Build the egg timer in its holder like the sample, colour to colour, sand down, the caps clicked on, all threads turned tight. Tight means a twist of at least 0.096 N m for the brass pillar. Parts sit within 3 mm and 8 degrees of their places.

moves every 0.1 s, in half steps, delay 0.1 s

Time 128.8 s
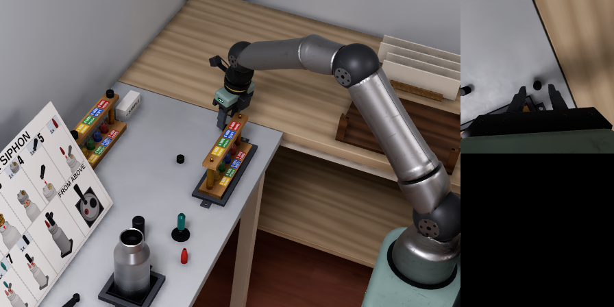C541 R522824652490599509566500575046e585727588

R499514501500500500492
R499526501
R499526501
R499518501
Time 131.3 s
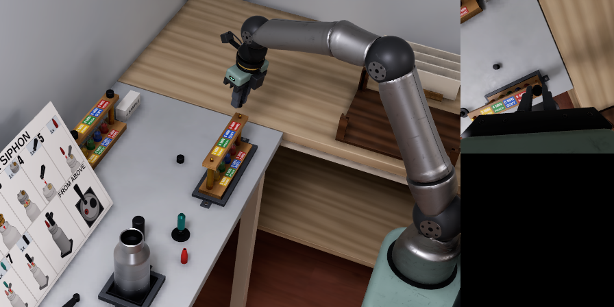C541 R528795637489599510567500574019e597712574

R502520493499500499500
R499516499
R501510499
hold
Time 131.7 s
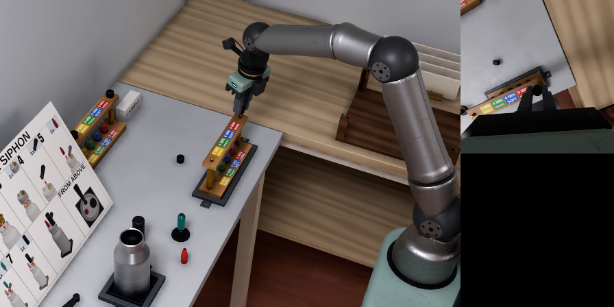C541 R529798634490599509567500574019e599711572

hold
hold
R499502501
R497508500
R499510499
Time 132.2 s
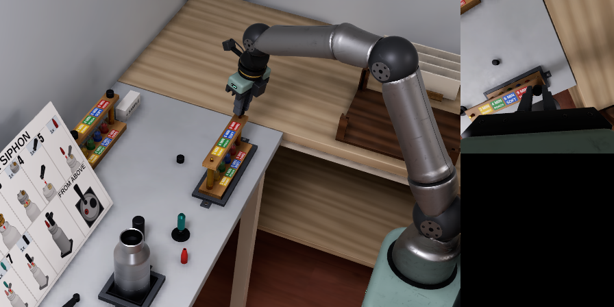C541 R529799635490599509567500574019e599711572

R500510500
R500510500
R500512500
R500510500
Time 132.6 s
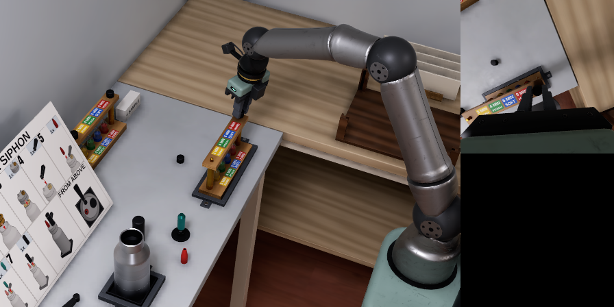C541 R529802634490599509567500574019e598711572

R500510500
R500510500
R501514499
R501518499
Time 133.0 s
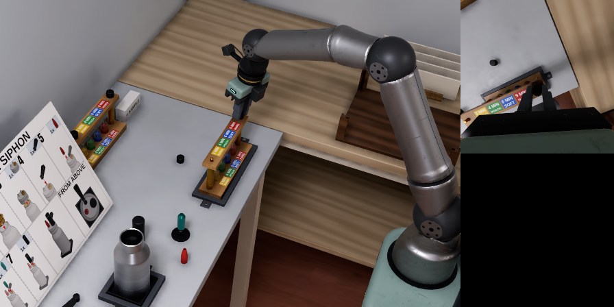C541 R529803634489599510567500574019e598712573

R501524499
R501528499
R501530499
R501532499
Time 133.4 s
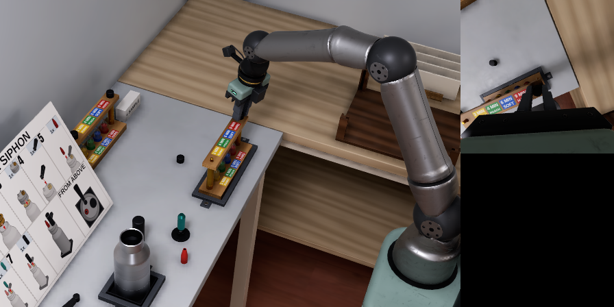C541 R529804635489599510567500574019e598712573

R501532499
R501536499
R501540499
R499502501499500499500
hold
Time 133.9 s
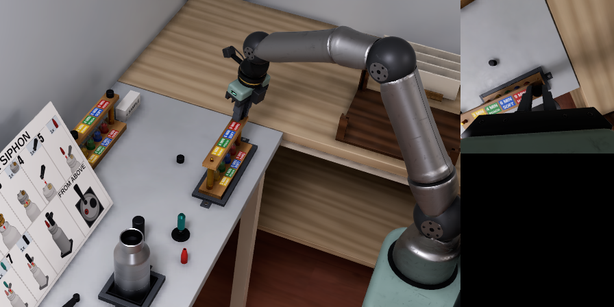C541 R529804635489599510567500574019e597712573

hold
R501504499
hold
hold
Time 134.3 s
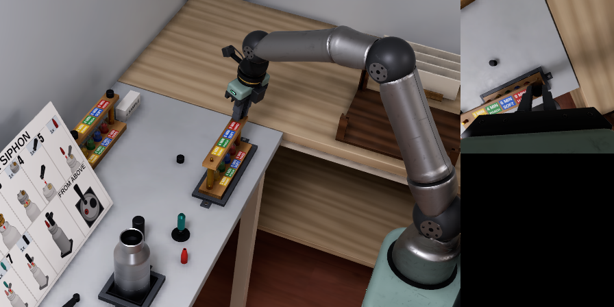C541 R529804635489599510567500574019e598712573

hold
R500500500500500500500
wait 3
R500500500500500500512
hold
hold
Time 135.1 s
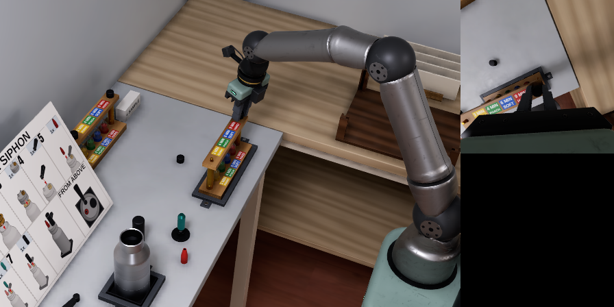C541 R529804635489599510567500574031e598712573

hold
R500498500
R500484500499500499500
R501474499496500496500
R501478499492502491500
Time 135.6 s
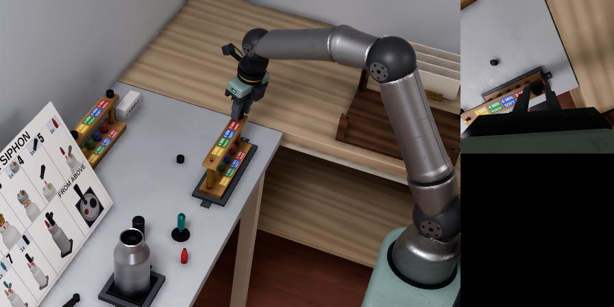C541 R529801634490599509567500574031e598712573

R501488499488500487500
R500496500489500488500
R500498500493500493500
R500498500496500496500
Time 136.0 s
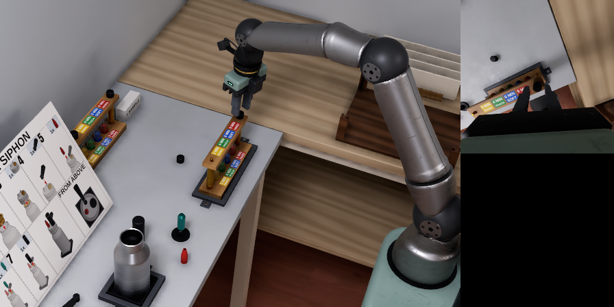C541 R529799634498600502567500574031e595714575

R500500500497500497500
hold
hold
hold
R500500500499500499470
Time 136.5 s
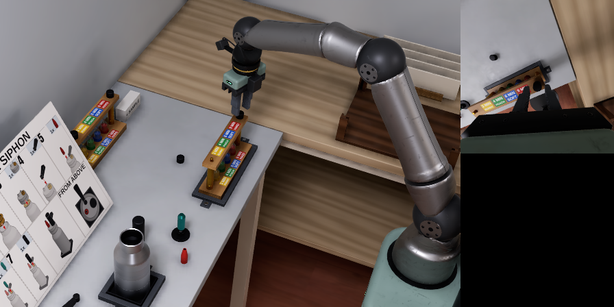C541 R529799634500600500567500574031e594715576

hold
R500502500500500500500
hold
R500502500
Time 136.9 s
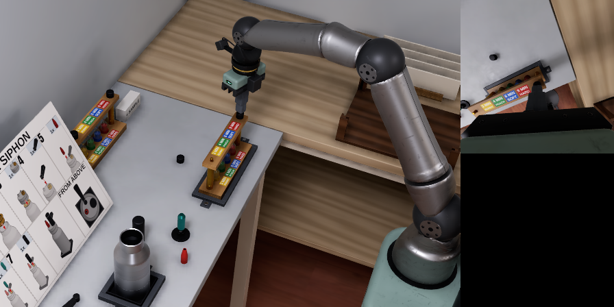C541 R529799634500600500567500574000e593715576

R500508500
R501516499
R501518499
R500520500
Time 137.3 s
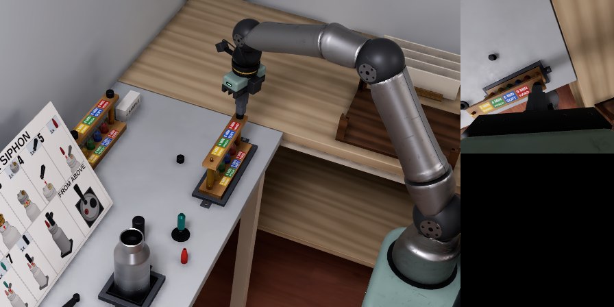C541 R529800634500600500567500574000e593715576

R501526499
R501532499
R501536499
R503542497
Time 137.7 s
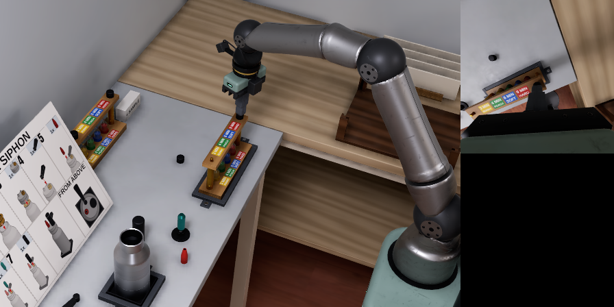C541 R529800634499600501567500574000e593715576

R503546497
R503548497
hold
R503546497
R501536499
R501524499
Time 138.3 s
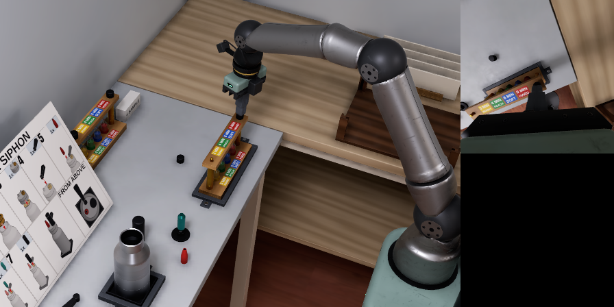C541 R529800634498600501567500574000e594715576

R501508499
R500494500
R500492500
hold
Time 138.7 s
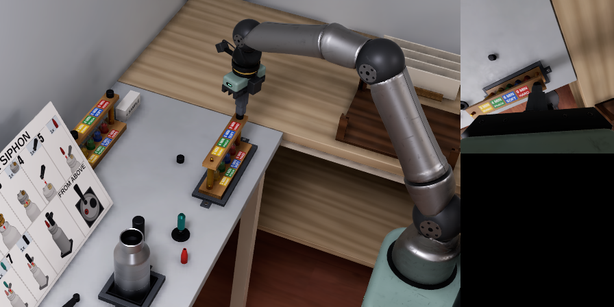C541 R529800634500600500567500574000e593715576

R500498500
hold
R500500500500500500538
hold
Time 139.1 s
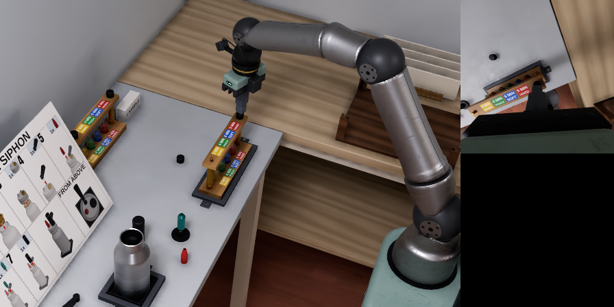C541 R529799634500600500567500574000e594715576

hold
hold
R499498499
R492486494504506502500
R478478485508514503500
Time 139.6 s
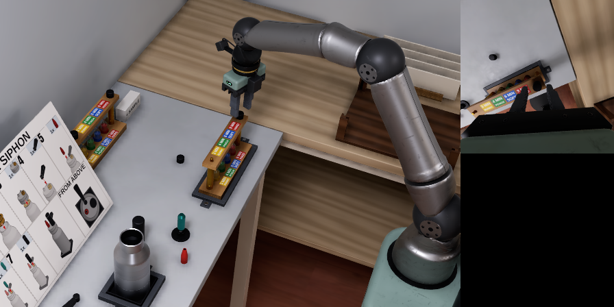C541 R529799634500600500567500574038e594715576

R455490468514520504500
R435510454518526505500
R427520445518528508500
R427522445519528510500
